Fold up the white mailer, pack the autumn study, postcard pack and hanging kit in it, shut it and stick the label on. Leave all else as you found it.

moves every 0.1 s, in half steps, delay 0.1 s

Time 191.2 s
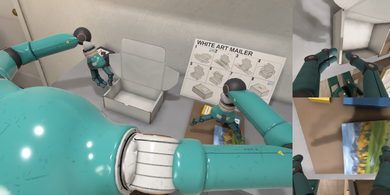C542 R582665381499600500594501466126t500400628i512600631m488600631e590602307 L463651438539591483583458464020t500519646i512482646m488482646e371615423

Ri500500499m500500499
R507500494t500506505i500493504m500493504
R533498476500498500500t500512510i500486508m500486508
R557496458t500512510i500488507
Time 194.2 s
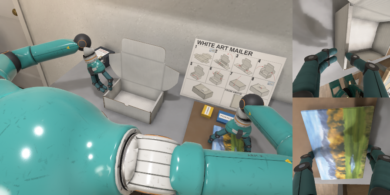C542 R596673370500600500595500468126t500426645i512568646m488573646e590599298 L462658438540590482582457463021t500520645i512482646m488482646e370618421

Rt500491497m500495500
Rt500500501i500495501m500499501
Rt500509504i500490502m500495502 Lt500497500
Rt500518506i500485502m500490502
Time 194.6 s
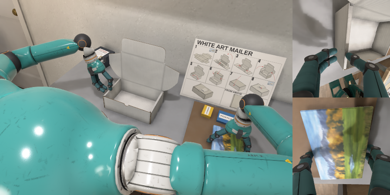C542 R596673370500600500595500468126t500420643i512570647m488567647e590599298 L462658438540590482582457463021t500520645i512482646m488482646e370618421

Rt500516505i500487502m500489502
Rm500489502
Ri500487502
Rm500489502
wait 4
R501500503
hold
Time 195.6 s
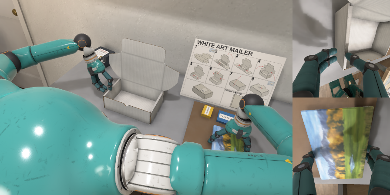C542 R596673370499600500595500468124t500425645i512566647m488566647e590599298 L462658438540590482582457463020t500519645i512482646m488482646e370618421

hold
hold
R502452501
R499408502500504500500
R490406507500518500500
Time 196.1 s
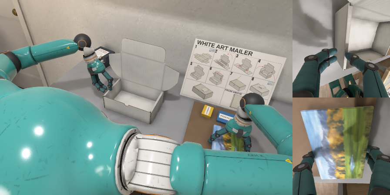C542 R596669370499600500595501468124t500425645i512566647m488566647e590597298 L462658438540590482582457463020t500519645i512482646m488482646e370618421

R479434512498530499500
R475456515498536499500
R474476514500538500500
R474486514500538500500
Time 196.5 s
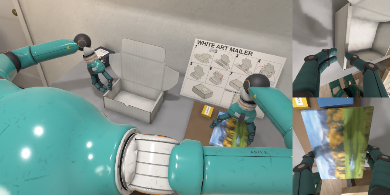C542 R592653372500600499587500450124t500425645i512566647m488566647e590591298 L462658438540590482582457463020t500519646i512482646m488482646e370618421

R474490514500538500500
R473494511500538500500
R474494512500538500500
R474494514500538500500t500512504
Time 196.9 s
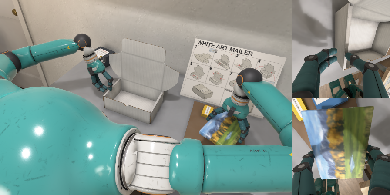C542 R586651375500600500569500427124t500425645i512566647m488566647e590592301 L462658438540590482582457463020t500519646i512482646m488482646e370618421

R474496514500536500500
R474496514500536500500
R474494512500538500500
R473494511500538500500
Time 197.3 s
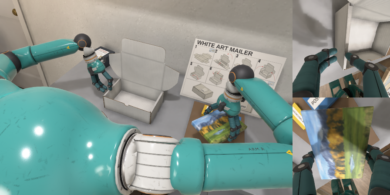C542 R580650378500600500546500411124t500425645i512566647m488566647e591594304 L462658438540590482582457463020t500519646i512482646m488482646e370618421

R474494514500538500500
R474494514500538500500
R474496514500538500500
R474494514502538501500
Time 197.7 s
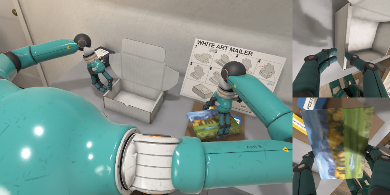C542 R574649380500600499518499402124t500425645i512566647m488566647e590596308 L462658438540590482582457463020t500519646i512482646m488482646e370618421

R471494515502538501500
R467494518500538500500
R464494521500536500500
R458494524503536499500
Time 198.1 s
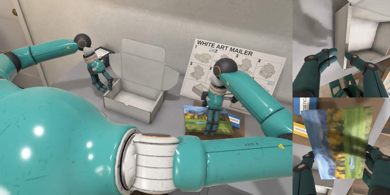C542 R568647383500600500488500401124t500425645i512566647m488566647e590598313 L462658438540590483582457463020t500519646i512482646m488482646e370618421

R448494531505536498500e493508543
R431496545507530499500
R416494558511520496500
R411494564513510495500
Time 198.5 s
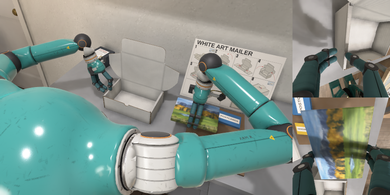C542 R556647390501600503463503407124t500425645i512566647m488566647e588601323 L462658438540590482582457463020t500519646i512482646m488482646e370618422

R410496566513502495500
R411496562511500494500
R411498562511500494500e457490584
R413500559510500498500e453484577
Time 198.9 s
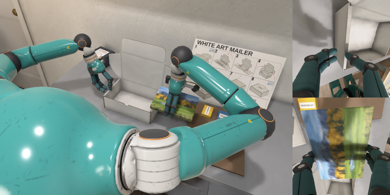C542 R536646404506599512460513409124t500425645i512566647m488566647e580606342 L462658438540590482582457463020t500519646i512482646m488482646e370618422

R420500553507500499500e449496571
R420504549
R423504546
R423504546t500512504i500486502
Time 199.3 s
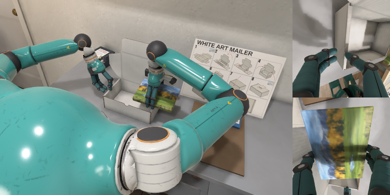C542 R518646416507598517460518410124t500425645i512566647m488566647e568604359 L462658438540590482582457463020t500519646i512482646m488482646e370618421

R423504546
R422504545
R428504541
R455502525
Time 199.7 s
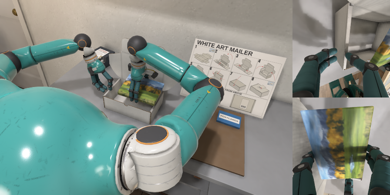C542 R499647427507598516460518410124t500424645i512565647m488566647e550604374 L462658438540590482582457463020t500519646i512482646m488482646e370618421

R485500508
hold
hold
R501520503
